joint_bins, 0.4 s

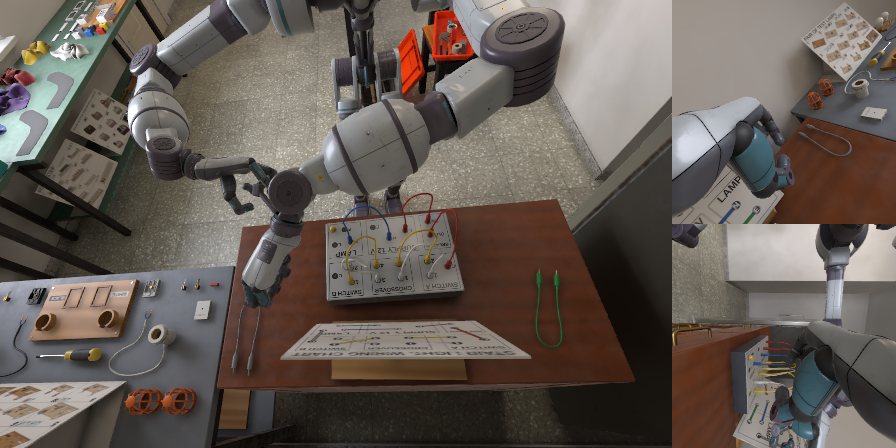R joints 22 73 -1 116 137 -53 -132, 592 -302 180, 69 51 -51, -49 85 19, 27, tips 24 25 133, 25 91 135, 8 54 93. L joints 118 7 -104 84 47 -49 70, 814 -267 147, 20 -10 -98, -85 48 -22, 8, tips 24 -38 133, 26 -78 136, 9 -54 93. Torso joints 464. Base. Camera 1030 -27 799, -49 -12 -86, 3 99 -16

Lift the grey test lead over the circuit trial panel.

128 128 129 128 128 128 128 59 128 128 128 128 128 128 128 128 128 131 113 116 100 175 163 46 18 128 128 128 128 128 128 128 128 128 127 128 128 128
